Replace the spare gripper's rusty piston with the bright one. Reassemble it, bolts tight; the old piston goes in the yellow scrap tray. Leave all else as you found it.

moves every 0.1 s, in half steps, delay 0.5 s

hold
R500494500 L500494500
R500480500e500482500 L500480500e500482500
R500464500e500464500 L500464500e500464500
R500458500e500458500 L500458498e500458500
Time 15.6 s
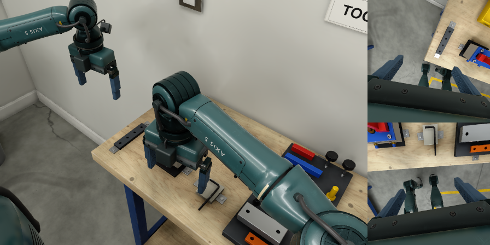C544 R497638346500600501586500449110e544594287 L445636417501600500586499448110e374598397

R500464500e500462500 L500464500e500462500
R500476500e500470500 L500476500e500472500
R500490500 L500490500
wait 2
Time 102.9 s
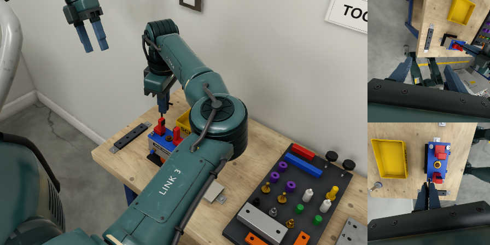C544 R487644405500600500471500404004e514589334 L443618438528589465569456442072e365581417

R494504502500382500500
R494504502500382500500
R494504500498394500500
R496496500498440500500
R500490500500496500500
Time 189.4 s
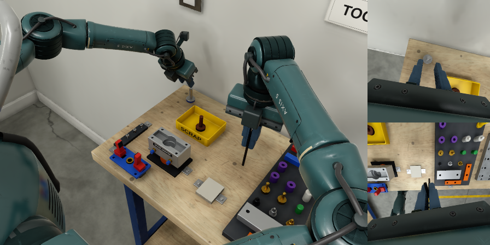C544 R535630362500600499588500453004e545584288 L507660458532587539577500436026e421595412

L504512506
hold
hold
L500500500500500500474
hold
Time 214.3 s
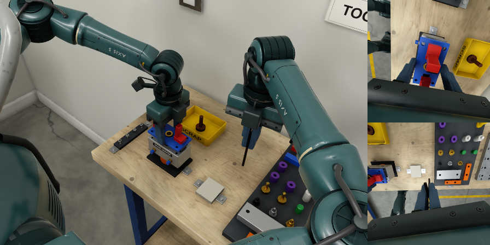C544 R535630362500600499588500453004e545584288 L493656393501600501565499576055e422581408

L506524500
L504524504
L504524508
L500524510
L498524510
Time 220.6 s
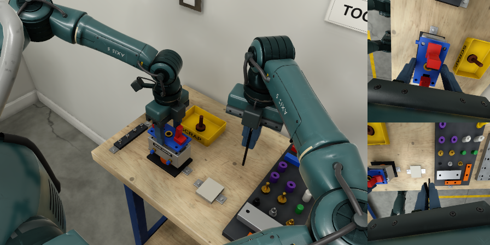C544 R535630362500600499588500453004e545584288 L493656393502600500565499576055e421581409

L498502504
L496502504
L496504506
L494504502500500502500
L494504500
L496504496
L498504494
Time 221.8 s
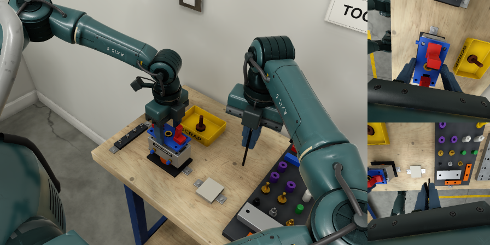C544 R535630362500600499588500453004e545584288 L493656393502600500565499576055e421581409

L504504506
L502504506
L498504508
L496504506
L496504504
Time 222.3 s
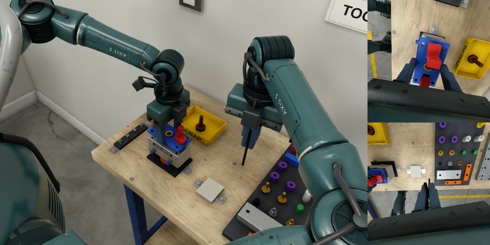C544 R535630362500600499588500453004e545584288 L493656393501600499565500576055e422582408

L498504502
L498506500
L500506500
L500508500
hold
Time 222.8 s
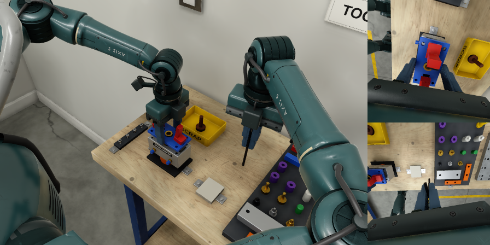C544 R535630362500600499588500453004e545584288 L493656394502600499565500576055e421582409

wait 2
L500506502498500502500
L502506502496500504500
L502506502496500506500
L502508502496500504500
L502508502
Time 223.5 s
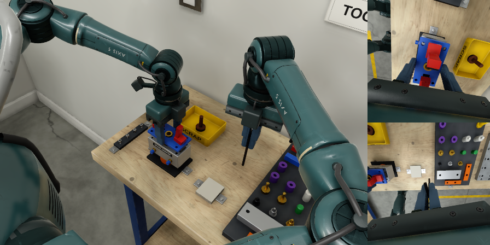C544 R535630362500600499588500453004e545584288 L493656393502600499565500576055e421582409

L502508502
L500508500502500498500
hold
L500508500502500498500
hold
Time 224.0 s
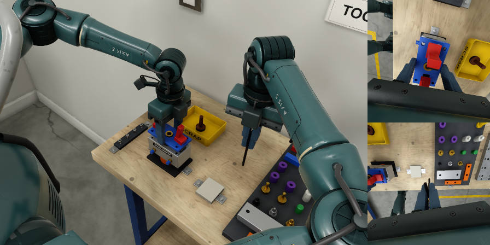C544 R535630362500600499588500453004e545584288 L493657394498600496565504576055e422583408

hold
L498508502500506500500
L496508502500514500500
L496508502
hold
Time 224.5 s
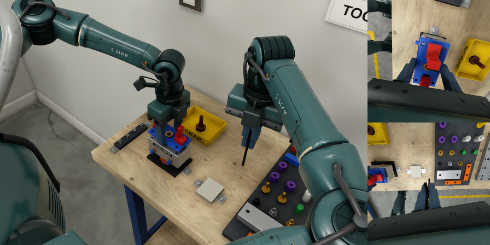C544 R535630362500600499588500453004e545584288 L493657394499600497565502576055e422583409

L496506502500500500500
L496504502500496502500
L496504502502490502500
L496504500502484502500
L496504500500484502500
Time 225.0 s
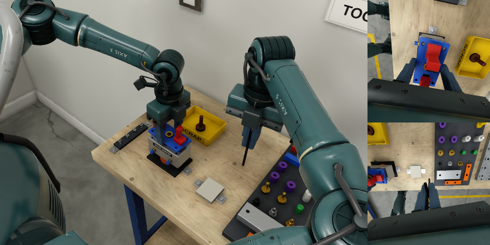C544 R535630362500600499588500453004e545584288 L493657394500600497569502573055e422583409

L498504500500488502500
L502504498
L504504496500494500500
L504504496500500500500
L504504496500508500500
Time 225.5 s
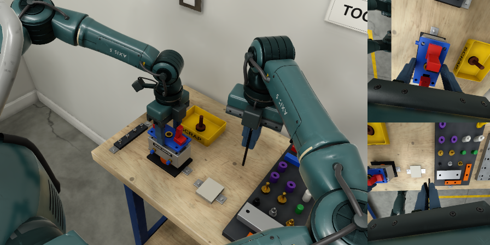C544 R535630362500600499588500453004e545584288 L493657394500600498563502578055e421583409

L504504498498516500500e504500498
L502504498498518498500
L502504498500508498500
L500506498500502498500
L500510500500498500500
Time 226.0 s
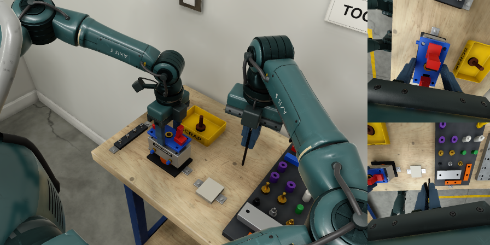C544 R535630362500600499588499453004e545584288 L493657393500600498562502579055e422583408

L500514500498494500500
L498516500
L498514500500498500500
hold
hold
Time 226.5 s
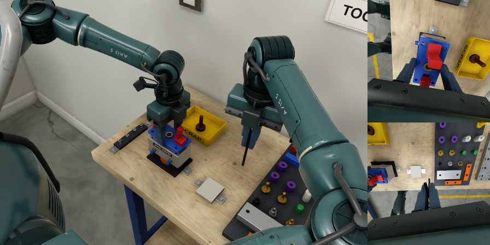C544 R535630362500600499588500453004e545584288 L493657393500600498567501574055e422582408

L498514500
L498518500498500502500
L498524502
L498528502498500504500
hold
L498526500
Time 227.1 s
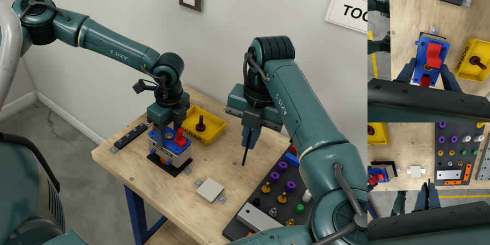C544 R535630362500600499588500453004e545584288 L493659393500600498565501576055e422583409

hold
hold
L498516500
L498506500502500500500
L500506502
L500508504
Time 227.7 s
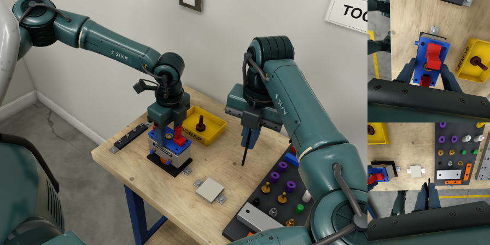C544 R535630362500600499588500453004e545584288 L493659394500600497565503576055e422584409

L498508500
L494508498
L494508500
L494508502
L498508500
L502508498
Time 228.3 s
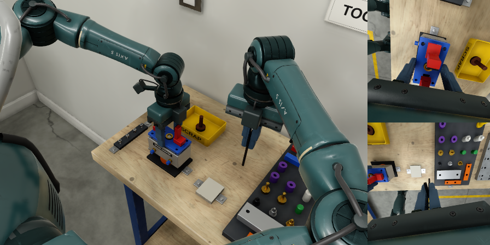C544 R535630362500600499588500453004e545584288 L493659394500600497565502576055e422584409

hold
L498510500
L498516500
L498522500
hold
hold
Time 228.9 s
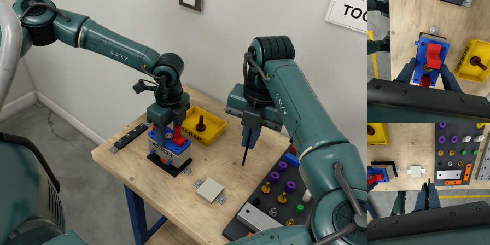C544 R535630362500600499588500453004e545584288 L493659394500600497565502576055e422583409

L498514500
L498506500
L494506502
L492508504
L492508502
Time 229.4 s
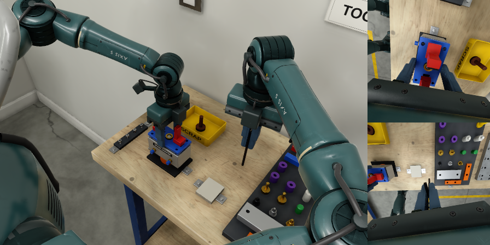C544 R535630362500600499588500453004e545584288 L493659394500600498565502576055e422584409

L492508498
L492508496
L494508492
L498508492
L500508492
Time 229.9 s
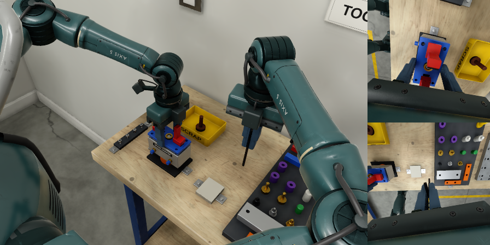C544 R536630362500600499588500453004e545584288 L493659394501600497565501576055e421583409

L504508494
L506508496
L506506498
L506506502
L506506504
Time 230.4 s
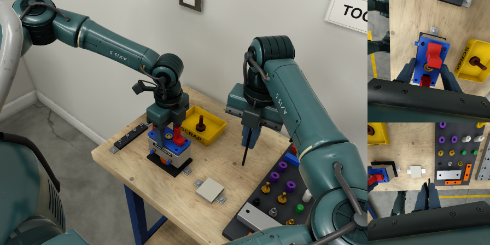C544 R535630362500600499588500453004e545584288 L493659394500600499565501576055e422583409

L504506506
L500506508
L498506508
L494506506
L494506504
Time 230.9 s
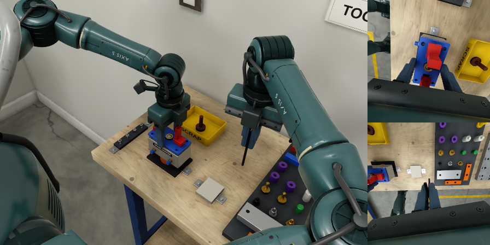C544 R535630362500600499588500453004e545584288 L493659394499600498565502576055e423584408

L496506502
L500508500
L500514500
L500518500
L498516500
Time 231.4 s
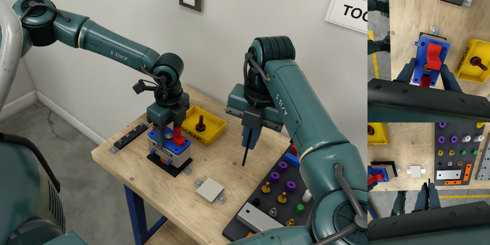C544 R535630362500600499588500453004e545584288 L493659394500600497565502576055e422584409

hold
hold
hold
L498516500
L498524498500500500500
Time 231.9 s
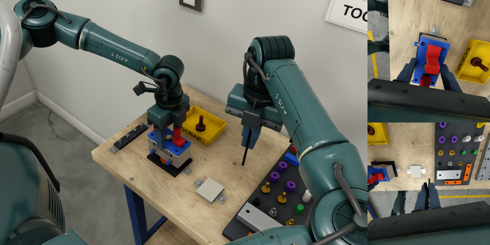C544 R535630362500600499588500453004e545584288 L493661394500600498565502576055e422584409

L498532498
L498540498
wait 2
L498522500
L500512500500500500517
L500508500
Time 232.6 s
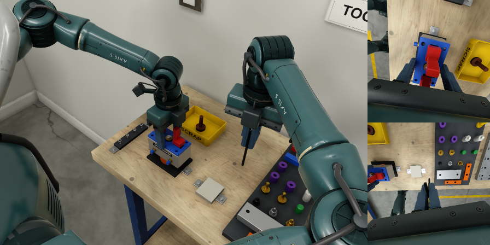C544 R535629362500600499588500453004e545584288 L493661394501600498565500576055e422585409

hold
hold
hold
hold
L500498502
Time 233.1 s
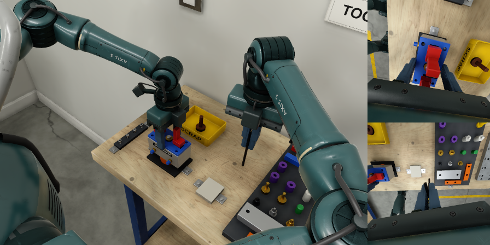C544 R535630362500600499588500453004e545584288 L493661394501600498565500576055e422585409

L500486502e498488498
L500470500e496478496
L500444498
L496426502500504500460
L479434513500520500460
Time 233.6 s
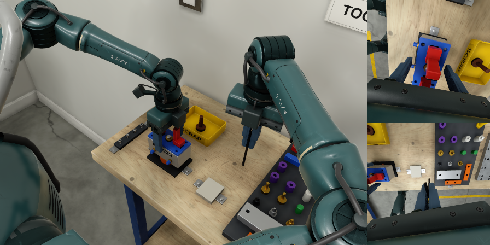C544 R535630362500600499588500453004e545584288 L493662394501600498565501576072e422585409

L459458522500542500460
L437486534500562502463
L422510541500578502500
L422528543500584500500e425518531
L426538539500584500500e431522525
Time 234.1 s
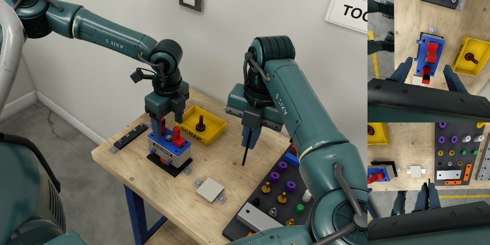C544 R535630362500600499588500453004e545584288 L492649394501600499567500574066e420579409

L437548534500584502500e443528520
L447560530500584502500
L457570524500582500500
L465572519500576500500
L475556513500556500500
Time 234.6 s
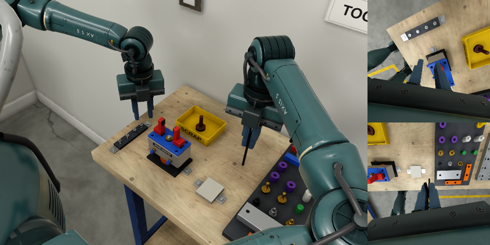C544 R535630362500600499588500453004e545584288 L476648403501600499597500524025e402579416

L484536507500534500500
L494518504500518500500
hold
L500500500
hold
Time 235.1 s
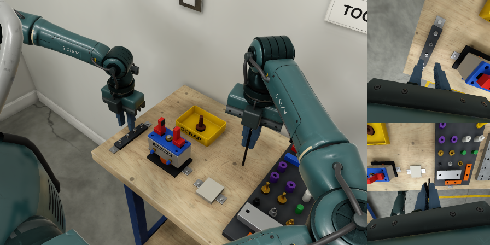C544 R535630362500600499588500453004e545584288 L461667411500600500583500445024e390589420

L500500500500498500496
L500508500
L502516500
L502526498
L500530498
L500526498500500498500e504506500
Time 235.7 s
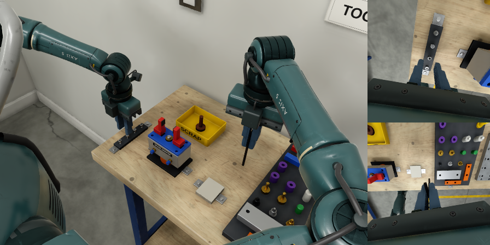C544 R535630362500600499588500453004e545584288 L460670412500600500576500435024e389592421

L500520500
L500510500
L500504500
hold
L500500500500500500480
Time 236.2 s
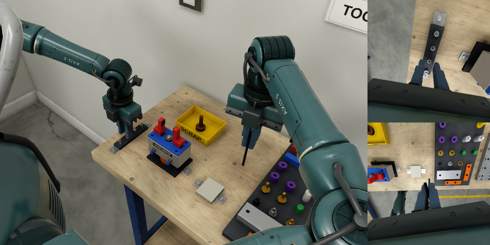C544 R535630362500600499588500453004e545584288 L460675412500600500577500436020e390595421

hold
hold
hold
hold
hold
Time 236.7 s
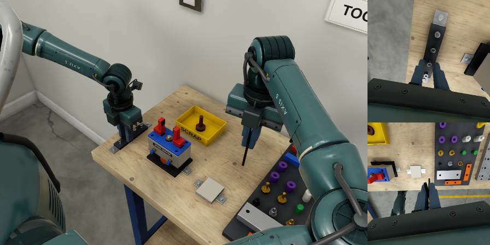C544 R535630362500600499588500453004e545584288 L460678412500600500577500436020e390595421

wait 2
L500490500
L500476500
L500456500
L502438498
L510422490
L523416481
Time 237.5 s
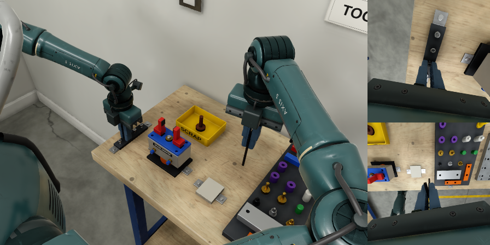C544 R535630362500600499588500453004e545584288 L460678412500600500577500436008e390595421

L545434462e546462488
L564458446
L572478443
L568492448
L549504466
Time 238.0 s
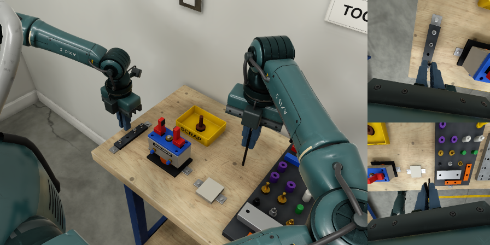C544 R535630362500600499588500453004e545584288 L461664411501600500577499436008e388589420

L531510483
L514508495
hold
hold
L498504502502500500500
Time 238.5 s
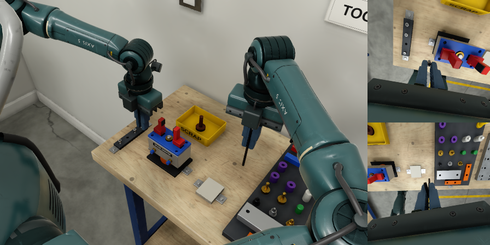C544 R535630362500600499588500453004e545584288 L475653399500600500577500436008e405583416

L498510504
L498510502
L500508502
L500510500
L500512500
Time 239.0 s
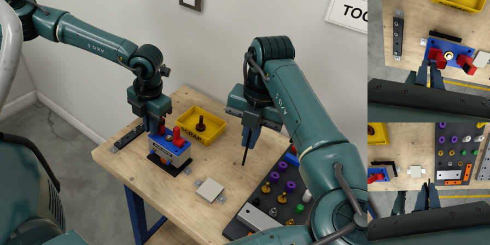C544 R535630362500600499588500453004e545584288 L481654395500600500577500436008e410584415

L500510500
L500508500
hold
L500502500500500500500
hold
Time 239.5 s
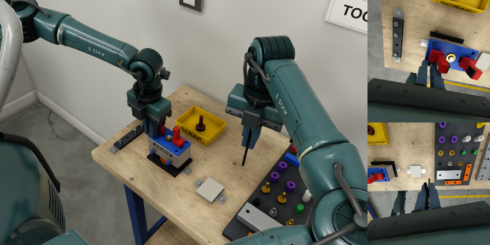C544 R535630362500600499588500453004e545584288 L481657396500600501577500436008e410585415

hold
L500500500500500500512
hold
hold
hold
L500492500
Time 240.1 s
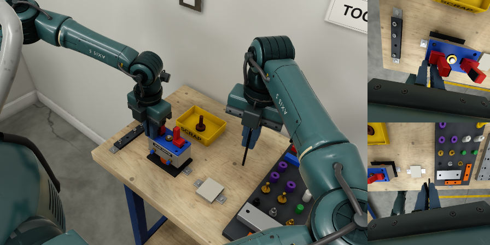C544 R535630362500600499588500453004e545584288 L481659396500600500577500436008e410586415

L500480500
L486474505
L461474521
L437486532e435486516
L419504535e419494517
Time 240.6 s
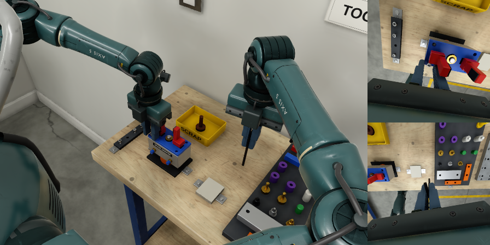C544 R535630362500600499588500453004e545584288 L481659396500600500577500436020e410586415

L415522533e417506515
L421538527
L443554518
L470568509
L488570504
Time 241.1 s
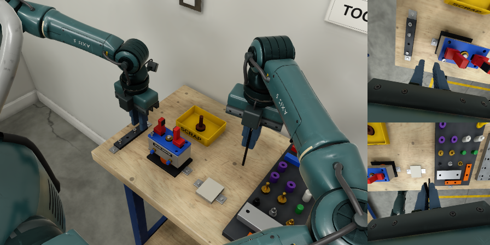C544 R535630362500600499588500453004e545584288 L470654401500600500577500436020e401583417

L498562500
L500548500
L500534500
L500520500
L500508500
